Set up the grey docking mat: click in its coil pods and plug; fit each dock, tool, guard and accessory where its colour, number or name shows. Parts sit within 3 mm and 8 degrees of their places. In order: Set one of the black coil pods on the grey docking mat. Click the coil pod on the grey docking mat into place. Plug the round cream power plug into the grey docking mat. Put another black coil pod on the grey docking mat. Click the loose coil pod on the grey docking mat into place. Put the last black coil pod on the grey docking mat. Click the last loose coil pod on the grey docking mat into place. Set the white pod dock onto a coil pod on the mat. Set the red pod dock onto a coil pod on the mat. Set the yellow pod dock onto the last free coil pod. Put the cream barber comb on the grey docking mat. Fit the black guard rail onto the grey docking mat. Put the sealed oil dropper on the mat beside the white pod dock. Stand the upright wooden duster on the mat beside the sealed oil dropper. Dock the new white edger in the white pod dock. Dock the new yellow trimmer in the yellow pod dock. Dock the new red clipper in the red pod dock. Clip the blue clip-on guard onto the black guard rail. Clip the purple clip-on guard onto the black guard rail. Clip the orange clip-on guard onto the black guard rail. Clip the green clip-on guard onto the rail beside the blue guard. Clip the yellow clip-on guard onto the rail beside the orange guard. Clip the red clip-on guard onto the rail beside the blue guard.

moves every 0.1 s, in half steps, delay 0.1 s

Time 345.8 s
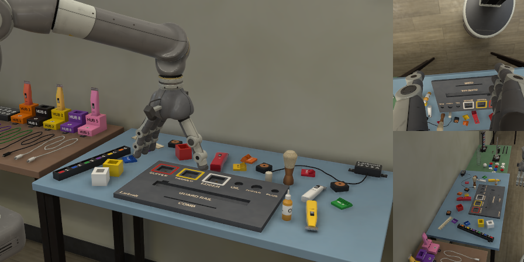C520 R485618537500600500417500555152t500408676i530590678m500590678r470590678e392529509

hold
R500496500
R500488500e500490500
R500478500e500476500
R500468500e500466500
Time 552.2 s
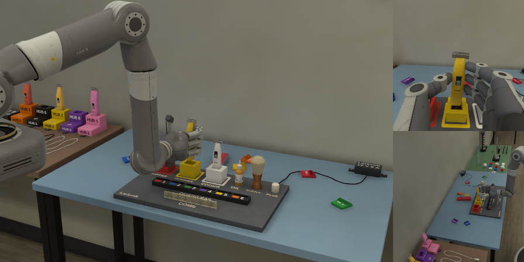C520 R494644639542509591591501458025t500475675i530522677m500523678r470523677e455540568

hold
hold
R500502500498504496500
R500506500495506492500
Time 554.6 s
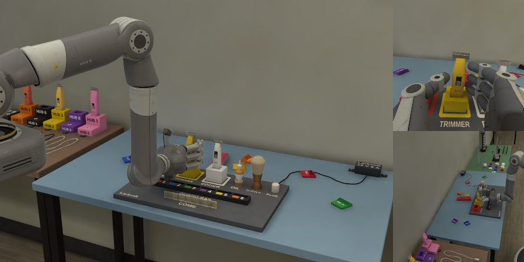C520 R494655638545510589589496455040t500468675i530529677m500531678r470530678e457550570

hold
R495498490e500500500
R489494477e504496493
R480484460e509484482
R476468452e509470475
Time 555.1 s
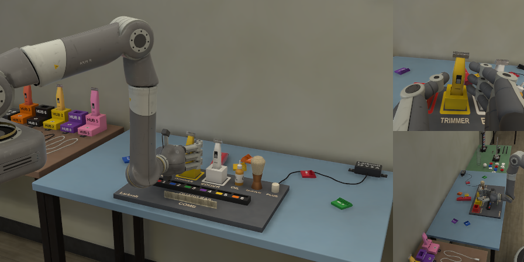C520 R492654636545510589589496455042t500467675i530532678m500531678r470532678e457549569

R482436468e493438477
R495408490e474412484
R500404500e465408488
R499414502e466420486
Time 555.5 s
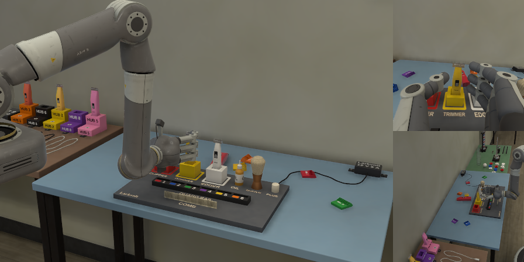C520 R489641629546510588589496455042t500467675i530532678m500531678r470532678e455536565

R500440500e474446489
R502464501e484468492
R501484503e493486496
hold
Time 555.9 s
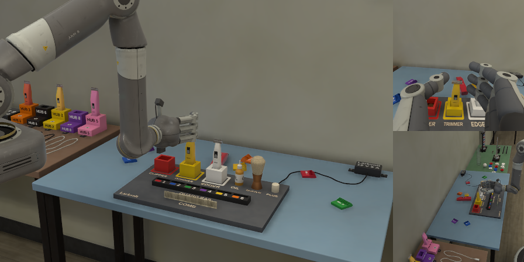C520 R489627629545510589589496455042t500467675i530532678m500531678r470532678e449522562

hold
hold
hold
B501500499
B508500494
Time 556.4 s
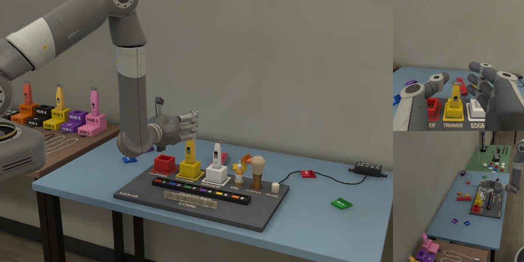C520 R489627629545510589589496455042t500467675i530532678m500531678r470532678e449522562

R500500500 B521500485
B536499474
R505504503 B547498465
R504502500 B554498461
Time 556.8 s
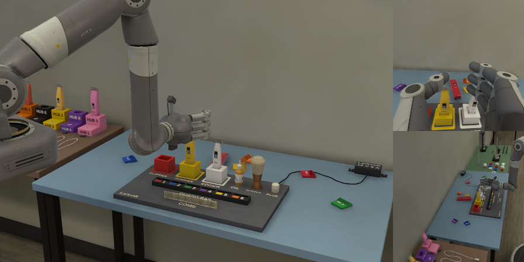C520 R503627631550510586586496450042t500467675i530532678m500531678r470532678e457522566

B556498462
B553498463
B546498468
B535499476
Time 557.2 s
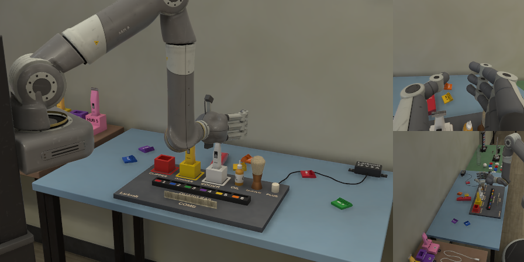C520 R534627633560510579580496440042t500467675i530532678m500531678r470532678e480522573

B521499486
R496498500501500498500 B508500495
hold
hold
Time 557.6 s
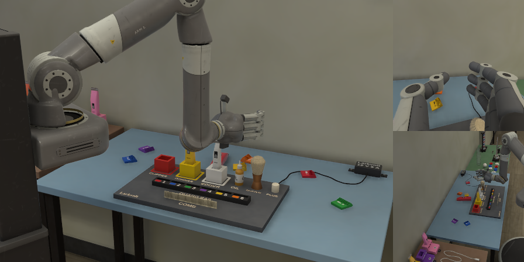C520 R544627633563509577578496437042t500467675i530532678m500532678r470532678e491522575

hold
hold
hold
R497494505493500503500t500497500i500502500m500502500r500502500
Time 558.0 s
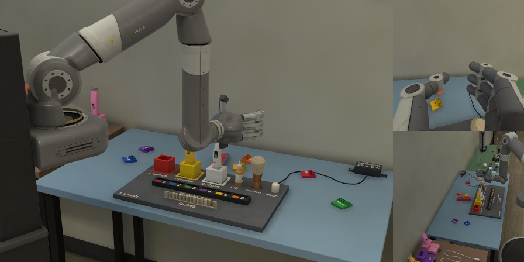C520 R543627633563509577578496437042t500467675i530532678m500532678r470532678e491522575

R493492515487500506500t500496500i500504500m500504500r500504500
R487506529474498512500
R480526540461498518500
R479534546455498519500t500499501
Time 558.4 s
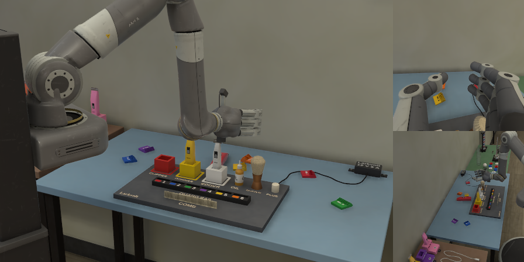C520 R541628638561525576579492439048t500463675i530535678m500535678r470535678e484515580

R477536545454498521500
R478536543456496522500e422466551
R480536544456496522500e431478547
R480536544457494520500e453488530
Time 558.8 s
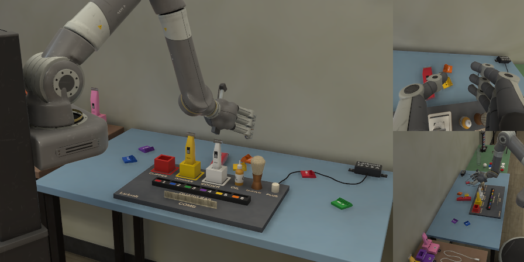C520 R536637647552557564583485446050t500463676i530536678m500535678r470536678e467506592

R481536542459494521500
R483536539461494521500
R483534534465494518500
R487532532468494518500
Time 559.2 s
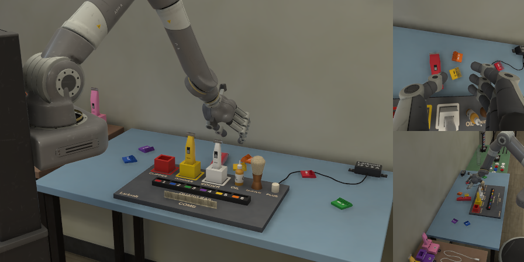C520 R532646657539580546588483456050t500463676i530536678m500535678r470536678e462506596

R489530533468494518500
R491530534467494520500e573550472
R487532537468492522500e556562501
R481536538468492522500e533568530
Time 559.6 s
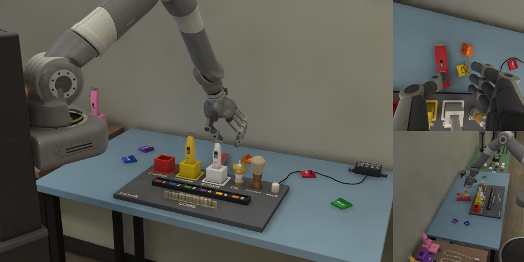C520 R529653664525593525592485464050t500463676i530536678m500535678r470536678e475513590

R482536536469492523500e515574552
R482536536469492523500e503582563
R484536537470492522500e501596564
R486534531475492518500e497592555
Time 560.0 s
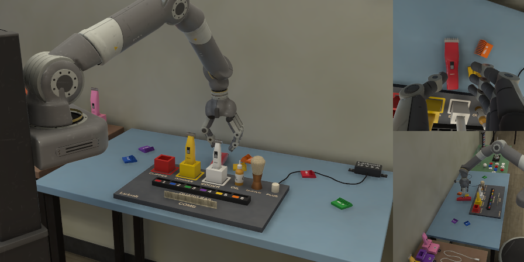C520 R525661672507600503596494473050t500463676i530536678m500535678r470536678e480530600

R489530521483494513500
R494520513490496508500
R500510504
hold
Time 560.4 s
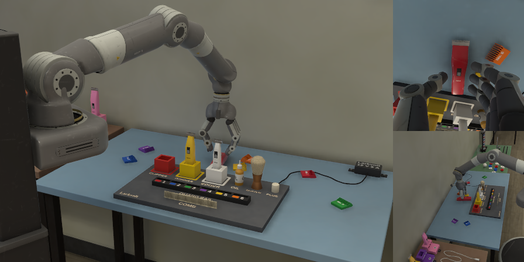C520 R522667676498600492597500477050t500463676i530536678m500535678r470536678e479547609

hold
hold
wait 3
R501500498
hold
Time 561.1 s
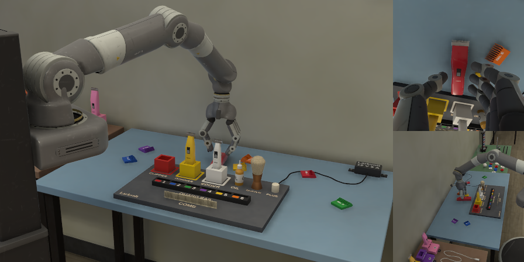C520 R523667676498600492597500477050t500463676i530536678m500535678r470536678e479547610

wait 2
R500508500
R500520500499502502500
R500532500
R500536500
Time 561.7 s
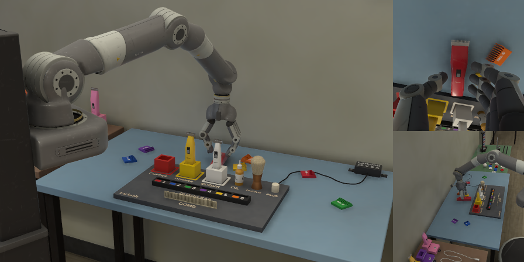C520 R523669676498600491597500477050t500463676i530536678m500535678r470536678e479550610

R500532500
R500522500
R498512499
R500504500
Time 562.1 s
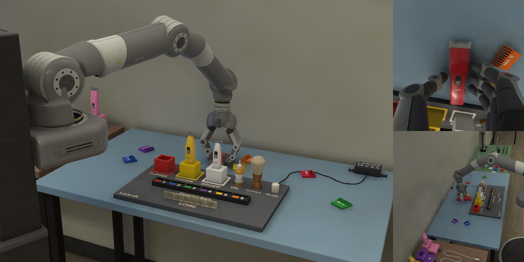C520 R523676676497600491597501476050t500463676i530536678m500535678r470536678e480555611

hold
hold
Rt500509500i500491500m500492500r500492500
Rt500512500i500488500m500488500r500489500
Rt500501499i500498500m500498500r500498500
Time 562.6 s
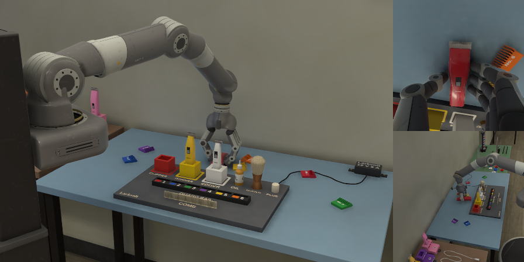C520 R523677676497600491597500476042t500466676i530532678m500532678r470532678e480555611

Rt500505498i500499499m500500499r500500499
Rt500512496i500495498m500497499r500497499
Rt500519494i500491497m500492498r500492498
R501490498i500490497m500492498
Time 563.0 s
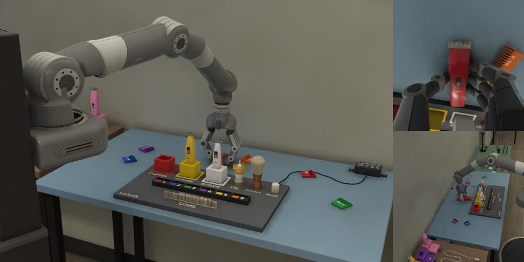C520 R523677676497600491597500476036t500470675i530530678m500529678r470529677e480555611

R501472498t500518494i500488497m500490497r500490498
R500442500
R500410500
R500384500
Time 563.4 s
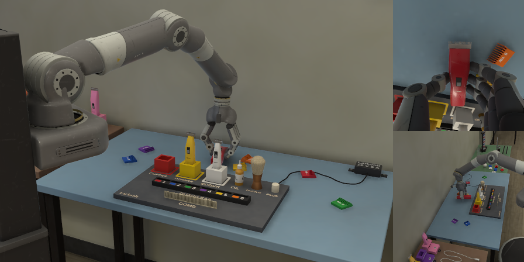C520 R523668676498600492597500477034t500471675i530530678m500529677r470529678e479550610

R500374500
R500376500e488434478
R498382499
R501402498
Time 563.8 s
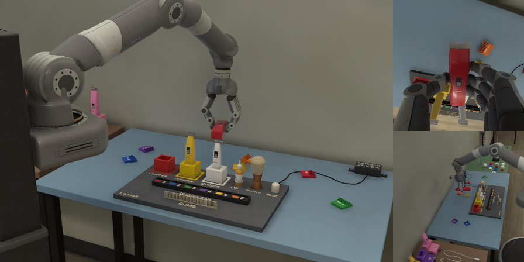C520 R523641676498600492597500476034t500471675i530530678m500529677r470529678e476533606

R500432500
R499464502
hold
R500496500
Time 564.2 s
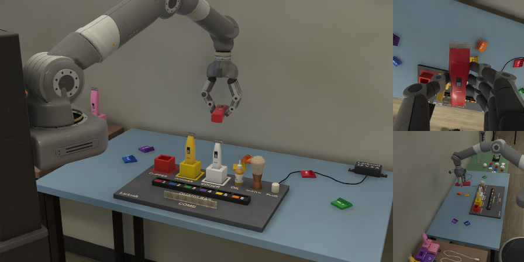C520 R523629676498600492597500476034t500471675i530530678m500529677r470529678e474526604

hold
hold
B497500502
B487500507
B474500514
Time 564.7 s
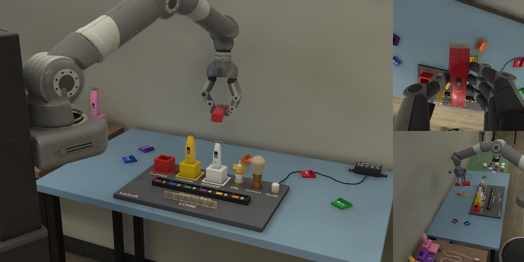C520 R522629676497600491597501477034t500471675i530530678m500529677r470529678e473526604

B461499522
R494494499 B451499528
B444498530
B441498532
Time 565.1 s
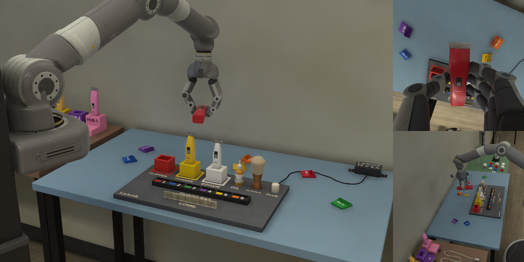C520 R501629673498600491598501483034t500471675i530530678m500528677r470529678e457526597

R498496499 B440498532
B443498529
B450499526
B459499521
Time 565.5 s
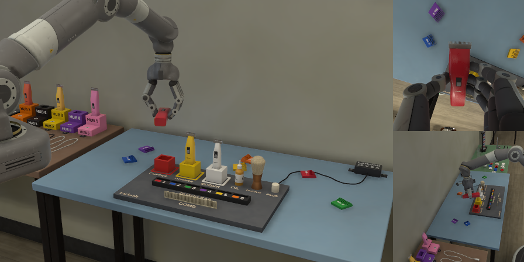C520 R467629664499600491600500492034t500471675i530530678m500528677r470529678e431526585

B470499516
R503500499 B483500509
hold
hold
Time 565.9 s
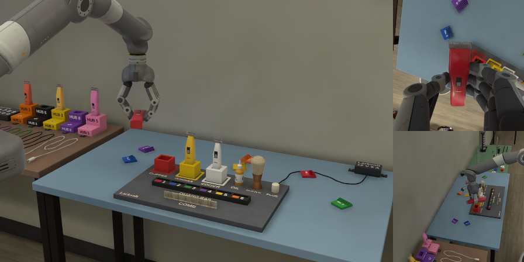C520 R450628657500600491600500498034t500471675i530530678m500528677r470529678e418526577

hold
hold
hold
hold
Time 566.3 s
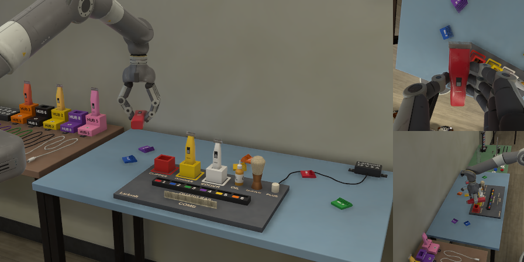C520 R451629658499600491600500497034t500471675i530530678m500528677r470529678e418526577

hold
hold
R502490497507502497500
R508484495513504494500
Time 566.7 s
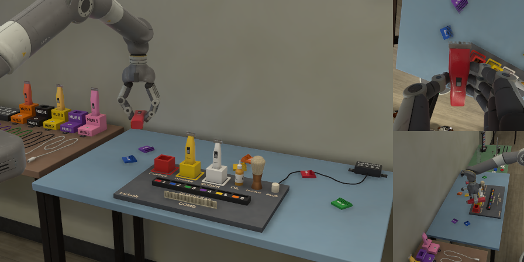C520 R450629658499600491600500497034t500471675i530530678m500528677r470529678e418526577

R512490491522506490500e509446454
R515502488532508487500t500517495r500490497e512436439
R515508488537510485500
R515508488540510485500
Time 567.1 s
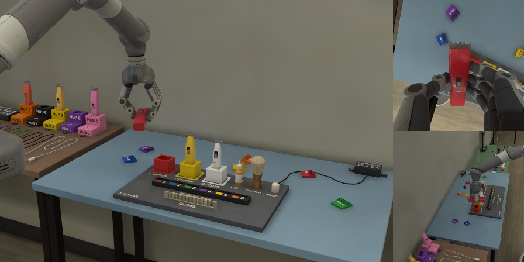C520 R453628656507599508600494492034t500471675i530530678m500528677r470529678e420515567

R516510489539510486500
R517514487539508486500
R516516489538508488500
R513514490537508490500
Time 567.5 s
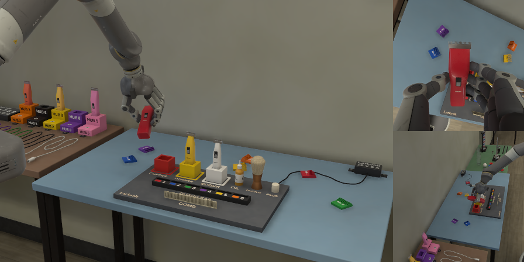C520 R457631655519592535598487482034t500471675i530530678m500528677r470528678e418505558

R513514490537508490500
R513516490539506491500e464500527
R515514491539506491500e490512524
R521516489540508489500e518524516
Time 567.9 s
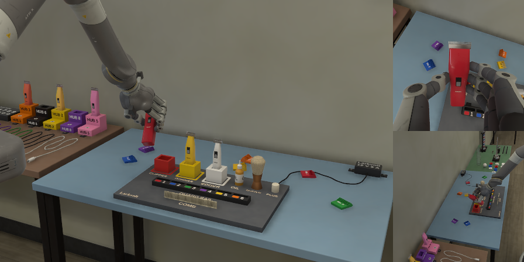C520 R460634653527576559595487473034t500471675i530530678m500528677r470528678e411503561

R522518488540508489500e548538506
R519520488541506490500e576554495
R521520489543504491500e596568486
R521520489546504491500e607588479
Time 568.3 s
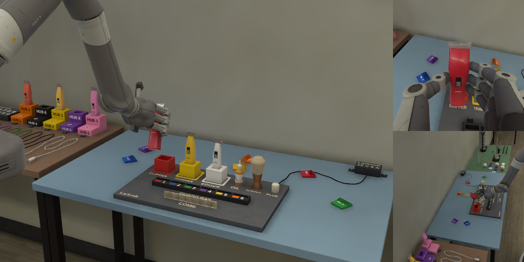C520 R465637652536553577593489464034t500471675i530530678m500528677r470528677e421510563

R521522489547504492500e604608480
R521524492547502492500
R515522495539500494500
R510520495526500495500
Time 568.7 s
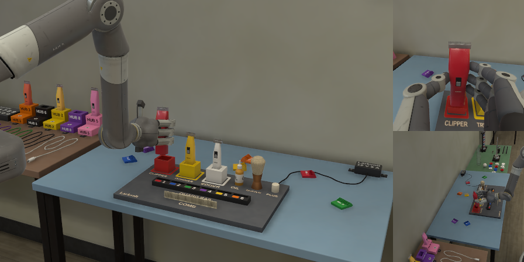C520 R470642650541522589591497459034t500471675i530530678m500528677r470528677e442532559

R504512498514500497500
hold
R498498499
hold
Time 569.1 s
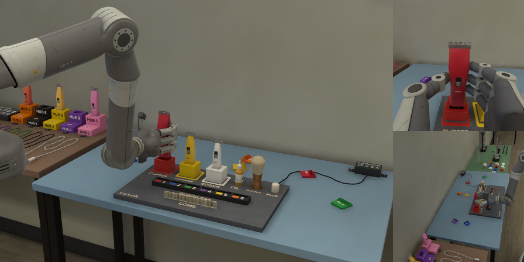C520 R471645649541510591591500459034t500471675i530530678m500528677r470528677e448544557

hold
hold
R499502502502502501500
R499504502502504501500
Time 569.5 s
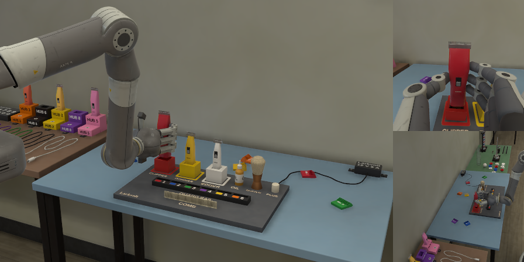C520 R471644649541510591591500458034t500471675i530530678m500528677r470528677e448544557

R499506502502504501500
R499508502502504501500
R500514500
R500518500
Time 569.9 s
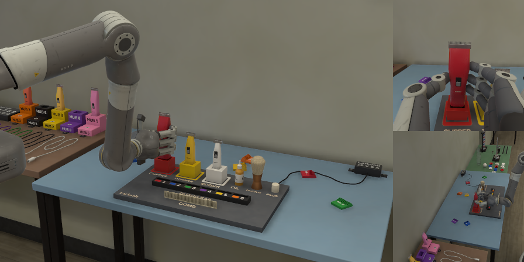C520 R471647649544509589590502456034t500471675i530530678m500528677r470528677e449546557

R500526500
R498532499
R500528500e498522511
R500522500e495516511
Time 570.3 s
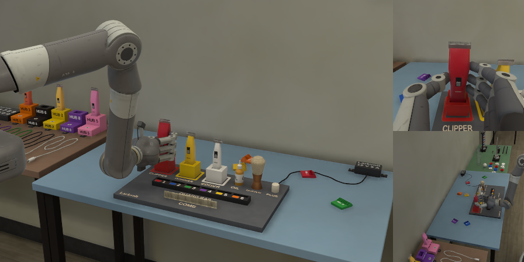C520 R471653649544509589590502456034t500471675i530530678m500528677r470528677e450552558

R498512499e501512503
hold
hold
hold
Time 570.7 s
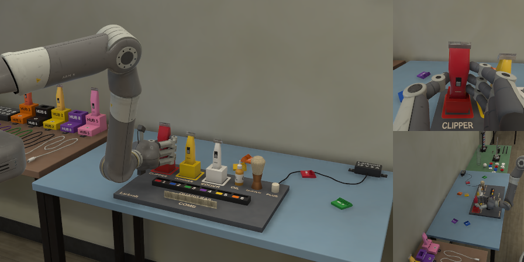C520 R471655649544509589590502456034t500471675i530530678m500528677r470528677e450555559

R500500500t500513496i500492498m500493498r500492497
Rt500504499i500497499m500498499r500497499
Rt500499500i500501500m500501500r500501500
Rt500498500i500502500m500502500r500502500
Rt500497500i500503500m500503500r500503500
Rt500496500i500504500m500504500r500504500
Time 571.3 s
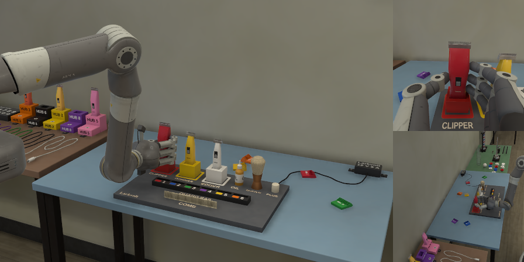C520 R471655649544509589590502456038t500468676i530531678m500530677r470529677e450555559

Rt500494500i500504500m500504500r500505500
Rt500496500i500502500r500504501
Ri500501500m500502501
Rt500499500
